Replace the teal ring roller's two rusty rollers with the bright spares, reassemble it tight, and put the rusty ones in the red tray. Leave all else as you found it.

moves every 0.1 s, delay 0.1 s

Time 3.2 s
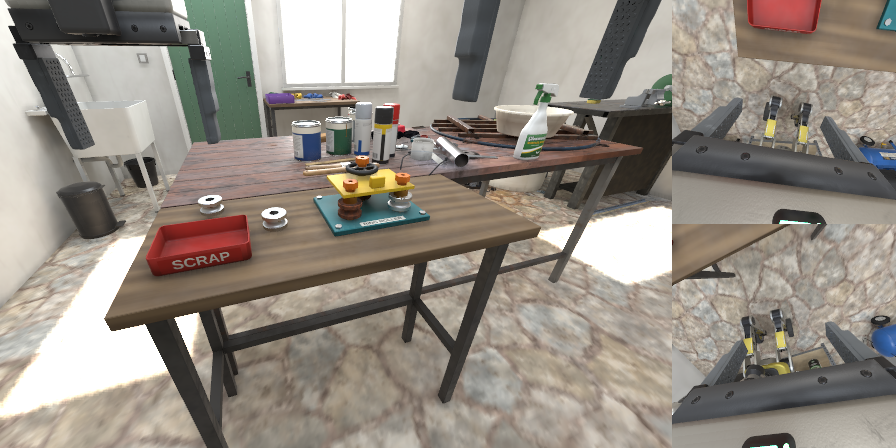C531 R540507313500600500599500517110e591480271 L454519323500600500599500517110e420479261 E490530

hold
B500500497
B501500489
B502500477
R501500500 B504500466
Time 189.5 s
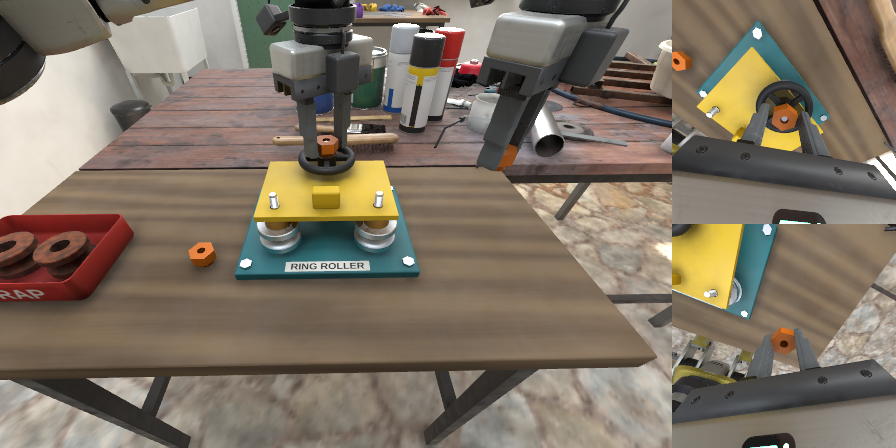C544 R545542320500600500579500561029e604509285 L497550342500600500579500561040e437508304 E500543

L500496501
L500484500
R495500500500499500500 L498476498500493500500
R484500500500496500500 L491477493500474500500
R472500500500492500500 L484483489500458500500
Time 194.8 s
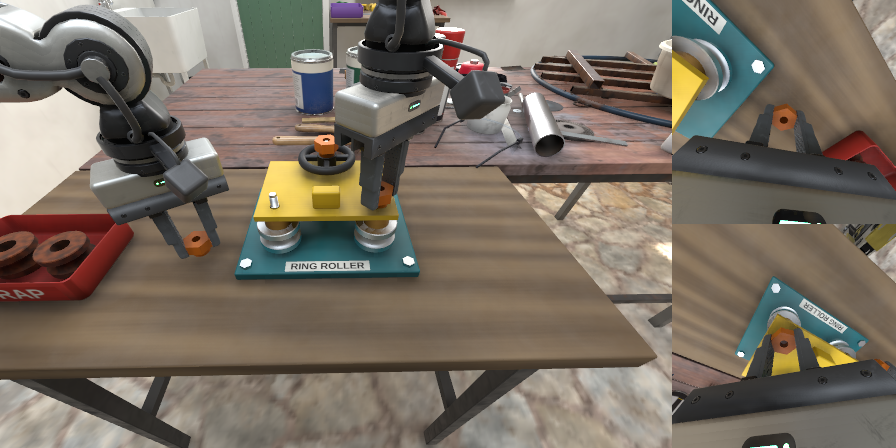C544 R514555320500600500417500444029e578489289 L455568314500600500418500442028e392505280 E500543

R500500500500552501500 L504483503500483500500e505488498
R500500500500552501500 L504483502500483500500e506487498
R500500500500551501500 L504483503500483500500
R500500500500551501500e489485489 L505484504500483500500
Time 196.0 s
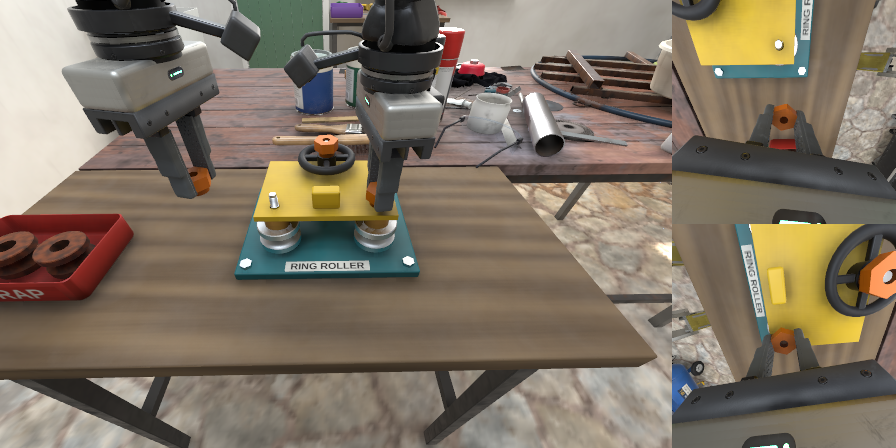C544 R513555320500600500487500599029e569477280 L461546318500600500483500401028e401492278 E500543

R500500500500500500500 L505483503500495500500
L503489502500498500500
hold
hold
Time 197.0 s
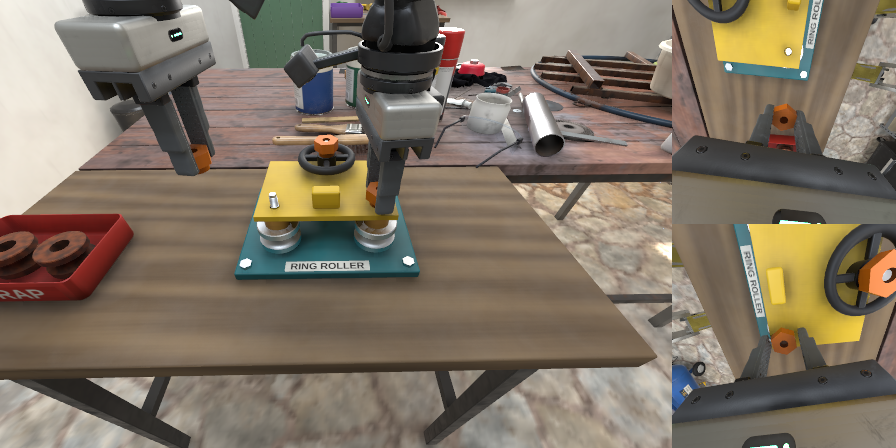C544 R513555320500600500487500599039e569477280 L462542319500600500488500401028e403490278 E500543

R500500500500467500500
R500501500500452500500
R500501500500448500500
R500500500500447500500
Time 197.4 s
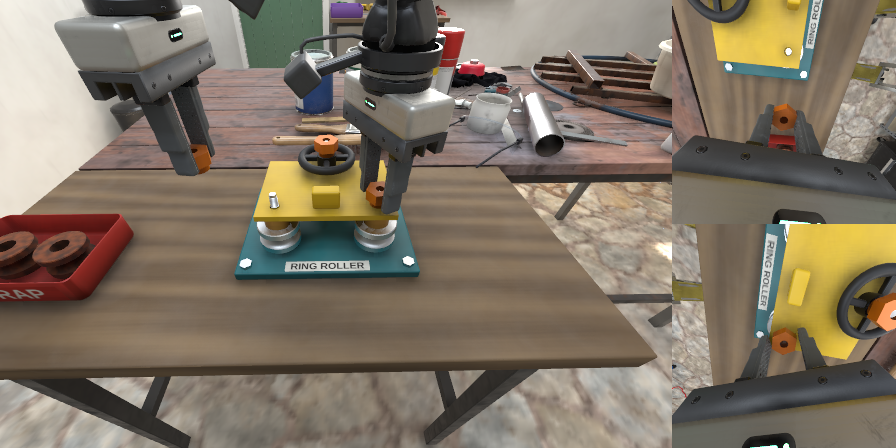C544 R513555320500600500438500579039e574482284 L462542319500600500488500401028e403490278 E500543

R500500501500447500500
R500500500500448500500
R500500500501448500500e506511507
R500500500501447500500
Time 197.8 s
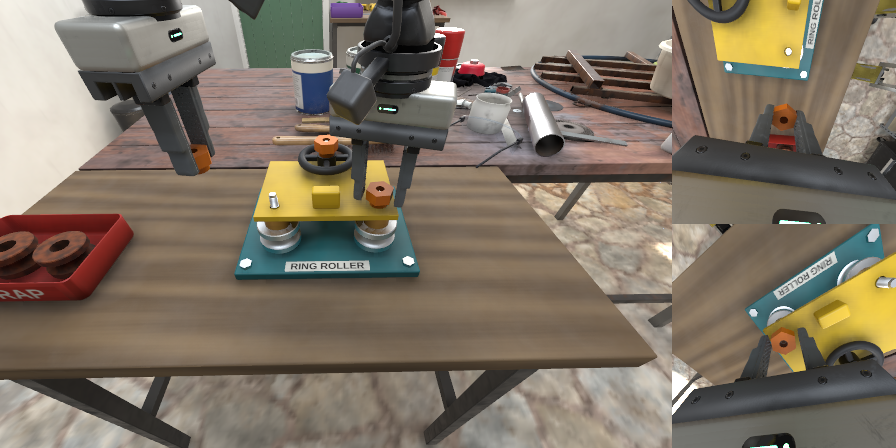C544 R513555320500600500401500511039e578488289 L462542319500600500488500401028e403490278 E500543

R500500500500447500500
R500500500500447500500
R500500500500447500500
R500500500500448500500e503510506
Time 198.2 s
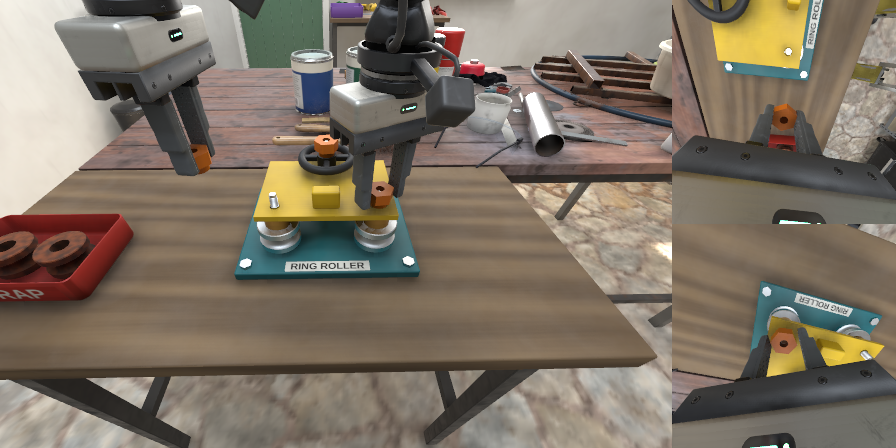C544 R513555320500600500424500435039e580495293 L462542319500600500488500401028e403490278 E500543

R500500500500448500500
R500500500500447500500
R500501500500447500500
R500500500500447500500e501510505
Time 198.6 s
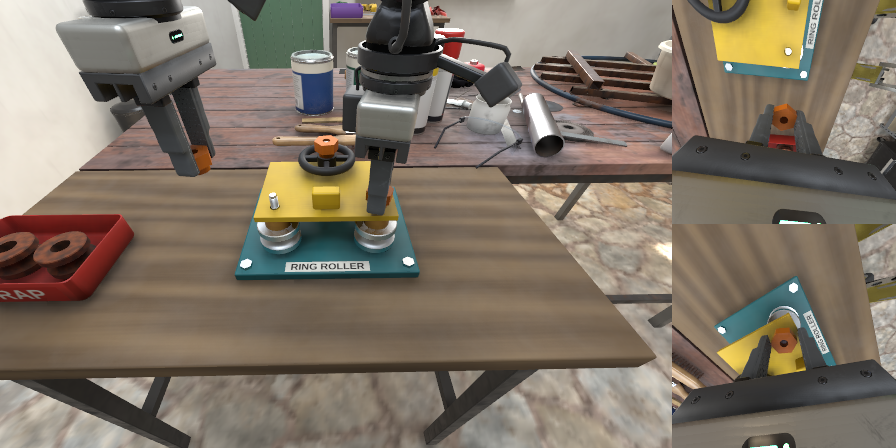C544 R513555320500600500494500400039e582500295 L462542319500600500488500401028e403490278 E500543

R500500499500447500500
R500500500500448500500
R500501500500448499500
R500500500500447500500e500508503
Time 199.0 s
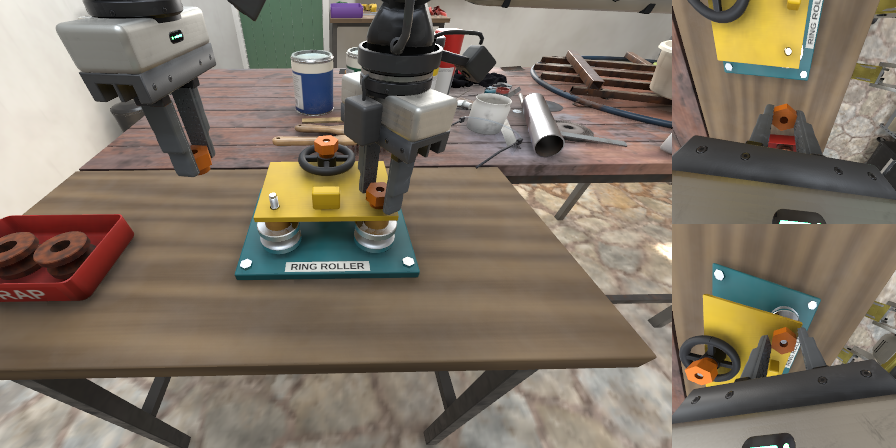C544 R513555320500600500567500426039e582505297 L462542319500600500488500401028e403490278 E500543

R500500500500447500500
R500500500500447500500
R500500500500447500500
R500500500500447500500e500507503
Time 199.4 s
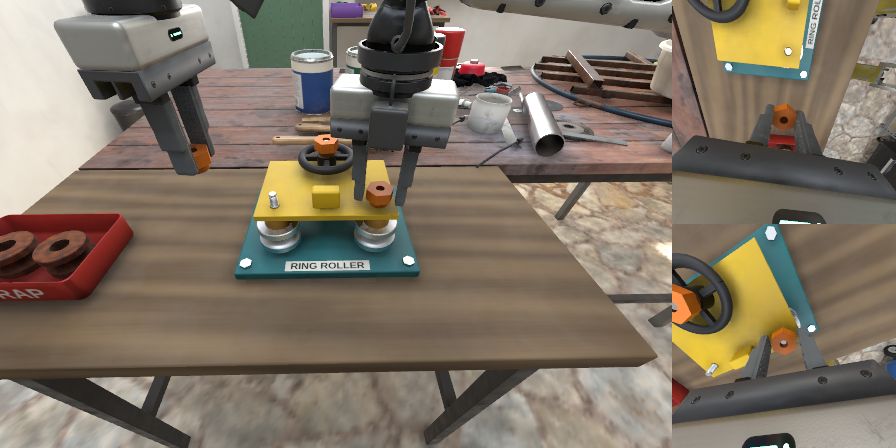C544 R513555320500600500600500498039e582509299 L462541319500600500488500401028e403490278 E500543

R500500500500448500500
R500500500500460500500
R500500500500480500500
hold
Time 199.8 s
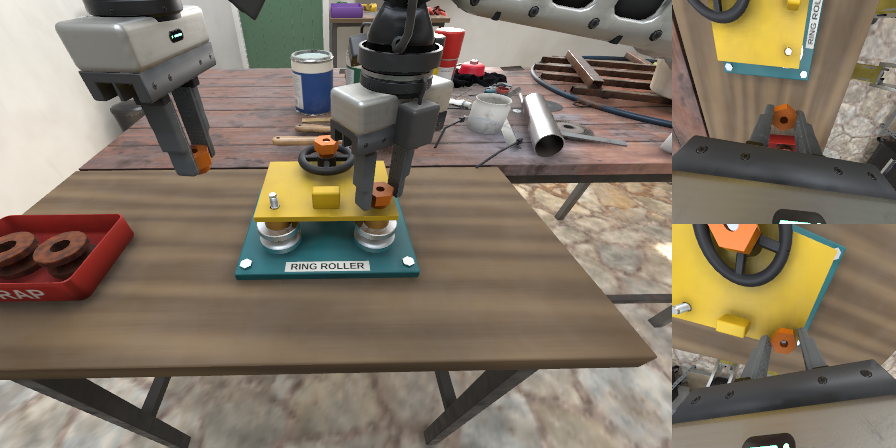C544 R514555320500600500580500560039e582512300 L462542319500600500488500401028e403490278 E500543

hold
R500500500500501500461
hold
hold
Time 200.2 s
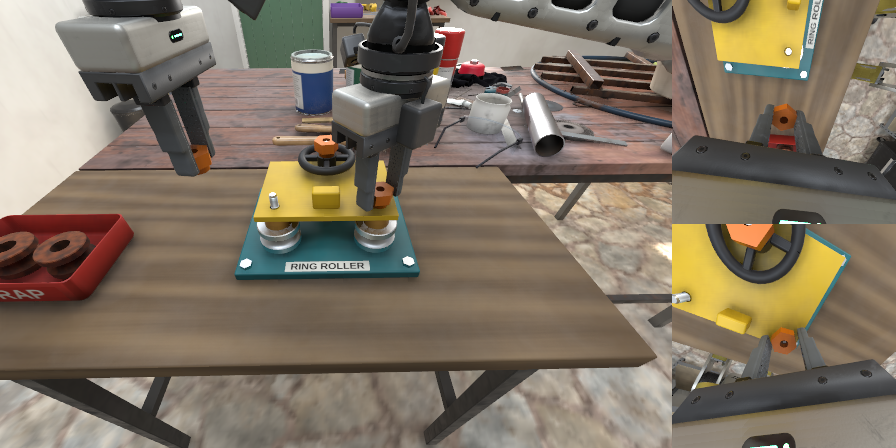C544 R513555320500600500579500561029e582512300 L462542319500600500488500401028e403490278 E500543

hold
R500500500500512500500
R500500500500533500500
R500500500500547500500
